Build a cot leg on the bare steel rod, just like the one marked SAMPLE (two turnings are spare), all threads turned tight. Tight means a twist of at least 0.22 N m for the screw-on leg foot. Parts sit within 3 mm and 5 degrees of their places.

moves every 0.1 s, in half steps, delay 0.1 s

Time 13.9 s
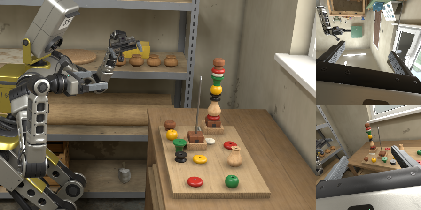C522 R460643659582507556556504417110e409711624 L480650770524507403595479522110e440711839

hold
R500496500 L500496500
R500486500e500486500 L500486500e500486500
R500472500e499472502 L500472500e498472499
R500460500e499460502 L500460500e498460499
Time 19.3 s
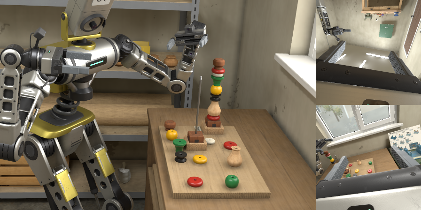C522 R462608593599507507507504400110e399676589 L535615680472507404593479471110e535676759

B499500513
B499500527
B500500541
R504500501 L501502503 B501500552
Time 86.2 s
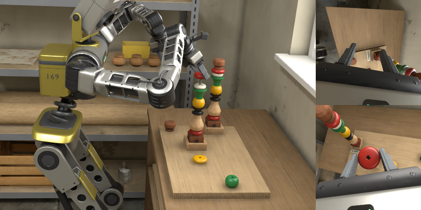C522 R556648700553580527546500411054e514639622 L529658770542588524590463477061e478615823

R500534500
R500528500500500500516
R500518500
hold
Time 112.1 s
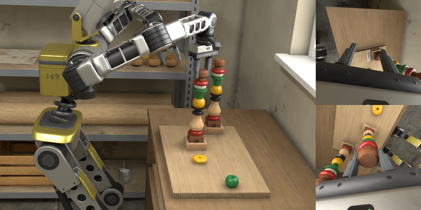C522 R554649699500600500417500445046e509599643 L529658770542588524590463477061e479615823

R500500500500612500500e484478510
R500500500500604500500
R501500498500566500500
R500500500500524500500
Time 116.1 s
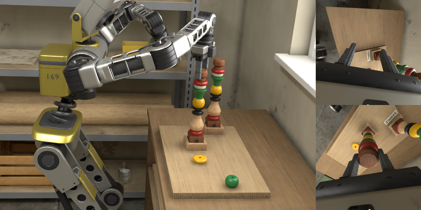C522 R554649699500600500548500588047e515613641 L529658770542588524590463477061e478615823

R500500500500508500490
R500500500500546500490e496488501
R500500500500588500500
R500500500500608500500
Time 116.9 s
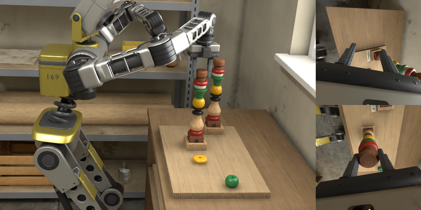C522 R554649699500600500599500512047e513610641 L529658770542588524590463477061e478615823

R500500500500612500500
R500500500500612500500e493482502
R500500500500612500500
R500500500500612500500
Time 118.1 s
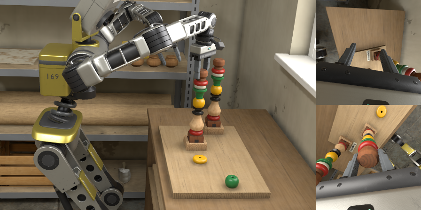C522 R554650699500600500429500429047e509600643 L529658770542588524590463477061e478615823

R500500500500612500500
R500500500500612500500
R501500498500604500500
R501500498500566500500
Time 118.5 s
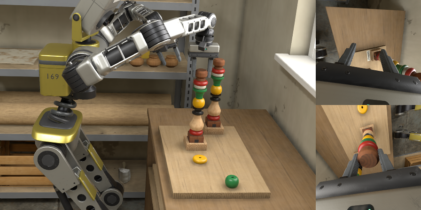C522 R554650699500600500400500505047e507597644 L529658770542588524590463477061e478615823

R500500500500526500500
hold
hold
R500500500500500500516
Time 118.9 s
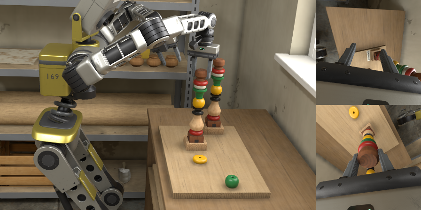C522 R554650699500600500406500534047e506596645 L529658770542588524590463477061e478615823

hold
hold
hold
R500500500500492500500
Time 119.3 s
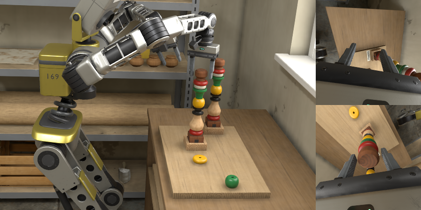C522 R554650699500600500406500534063e506596645 L529658770542588524590463477061e478615823

R500500500500452500500
R500500500500412500500
R501500498500392500500e506512494
R501500498500388500500
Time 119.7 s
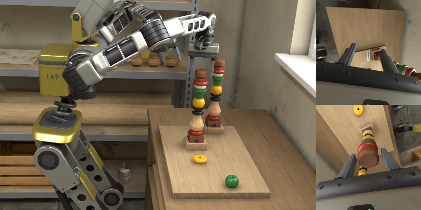C522 R554650699500600500400500501063e507597644 L529658770542588524590463477061e478615823

R500500500500388500500
R499500502500388500500
R500500500500388500500
R500500500501388498500
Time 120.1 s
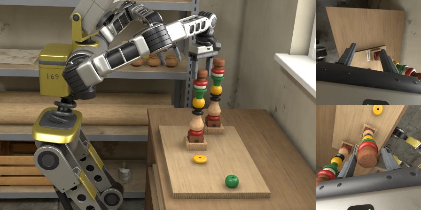C522 R554650699500600500431500427063e509601643 L529658770542588524590463477061e478615823

R500500500501388498500
R500500500500388500500
R500500500500388500500
R500502500500388500500
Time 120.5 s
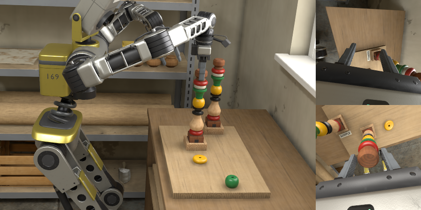C522 R554649699500600500508500400063e511604642 L529658770542588524590463477061e478615823

R500500500500386500500
R500500500500386500500
R500500500500388500500e503508499
R500502500500388500500
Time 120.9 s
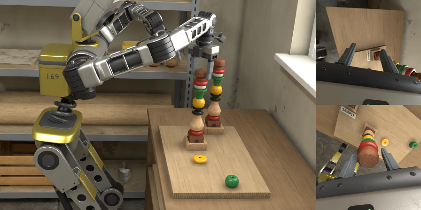C522 R554649699500600500579500439063e513608641 L529658770542588524590463477061e478615823

R500500500500388500500
R500500500500388500500
R500500500500388500500
R500500500500388500500
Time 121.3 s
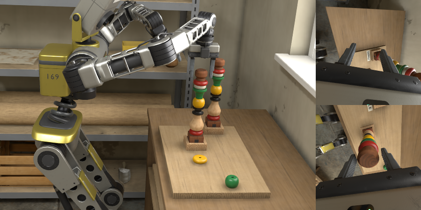C522 R554649699500600500599500517063e513610641 L529658770542588524590463477061e478615823

R500500500500388500500
R500500500500396500500
R499500502500434500500
R500500500500474500500
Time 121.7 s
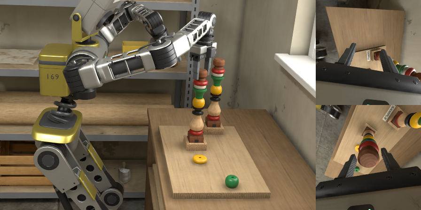C522 R554650699500600500556500583063e514613641 L529658770542588524590463477061e478615823

R500500500
R500500500500500500460
R500500500500502500460
R500500500500502500460
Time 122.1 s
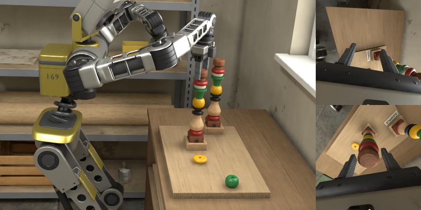C522 R554650699500600500546500589063e515613641 L529658770542588524590463477061e478615823

R500500500500500500490
R500500500500508500490
R500500500500546500490
R500500500500588500500e494486498
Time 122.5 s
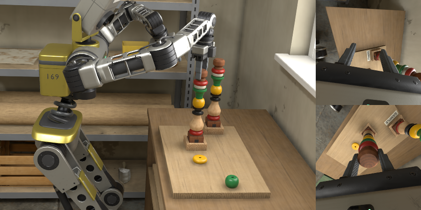C522 R554650699500600500548500588047e515613641 L529658770542588524590463477061e478615823

R500500500500608500500
R500500500500612500500
R500500500500612500500
R500500500500612500500
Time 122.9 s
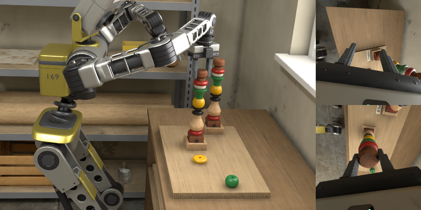C522 R554650699500600500594500534047e514611641 L529658770542588524590463477061e478615823

R500500500500612500500
R500500500500612500500
R500500500500612500500
R500500500500612500500e493482502
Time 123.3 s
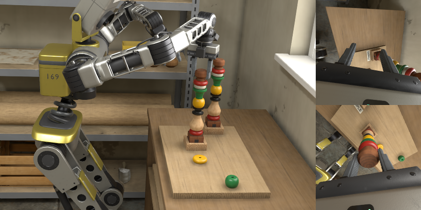C522 R554650699500600500589500454047e513608641 L529658770542588524590463477061e478615823

R500500500500612500500
R500500500500612500500
R500500500500612500500
R500500500500612500500
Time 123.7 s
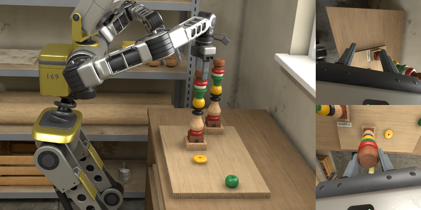C522 R554650699500600500526500403047e511605641 L529658770542588524590463477061e478615823

R500500500500612500500
R500500500500612500500e489480507
R500500500500612500500
R502500501500612500500
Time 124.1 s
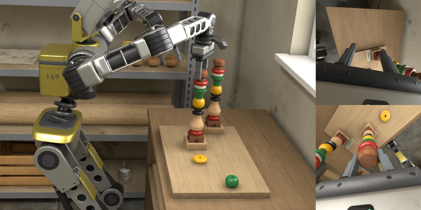C522 R554650699500600500447500415047e510602642 L529658770542588524590463477061e478615823

R500500500500612500500
R500500500500612500500
R500500500500612500500
R500500500500604500500
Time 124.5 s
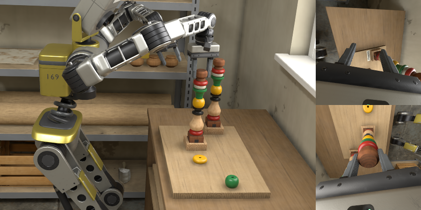C522 R554650699500600500402500482047e508598643 L529658770542588524590463477061e478615823

R501500498500566500500
R501500498500524500500
hold
R500500500
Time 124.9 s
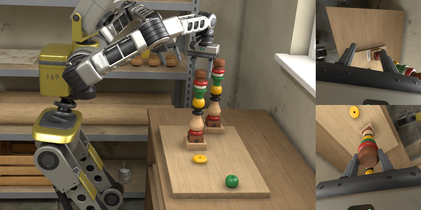C522 R554650699500600500405500532047e506596644 L529658770542588524590463477061e478615823

R500500500500500500516
hold
hold
hold
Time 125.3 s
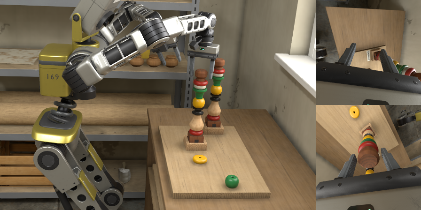C522 R554650699500600500405500532063e506596644 L529658770542588524590463477061e478615823

R500500500500492500500
R500500500500454500500
R500500500500412500500
R500500500500392500500
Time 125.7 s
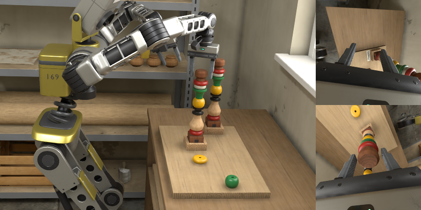C522 R554650699500600500402500518063e507597644 L529658770542588524590463477061e478615823

R500500500500390500500
R500500500500388500500e508512496
R500500500500388500500
R500500500500388500500
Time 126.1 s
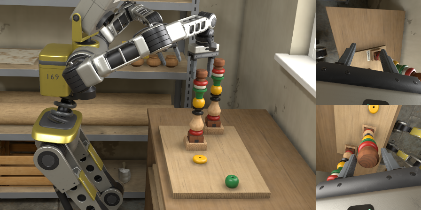C522 R554650699500600500419500441063e509600643 L529658770542588524590463477061e478615823

R500502500500388500500
R500500500501388498500
R500500500500388500500
R500500500500388500500
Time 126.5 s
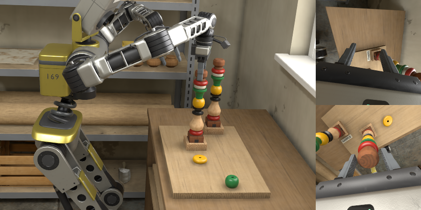C522 R554650699500600500488500401063e511604642 L529658770542588524590463477061e478615823

R500502500500388500500
R500500500500388500500
R500500500500388500500
R500500500500388500500e503506499
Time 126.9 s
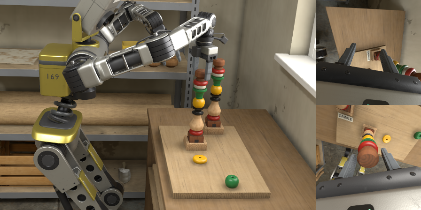C522 R554650699500600500565500424063e512607641 L529658770542588524590463477061e478615823

R500500500500390500500
R499500502500390500500
R500500500500388500500
R500500500500388500500
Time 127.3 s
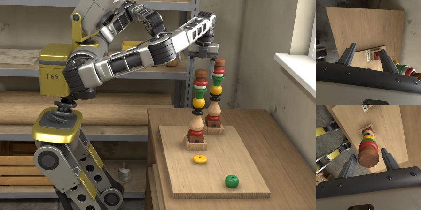C522 R554650699500600500600500496063e513609641 L529658770542588524590463477061e478615823

R500500500500388500500
R500500500500388500500
R500500500500396500500
R500500500500434500500
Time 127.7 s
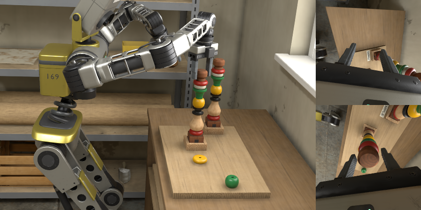C522 R554650699500600500570500571063e514612641 L529658770542588524590463477061e478615823

R500500500500476500500
R500500500500496500500
R500500500500500500460
R500500500500500500460
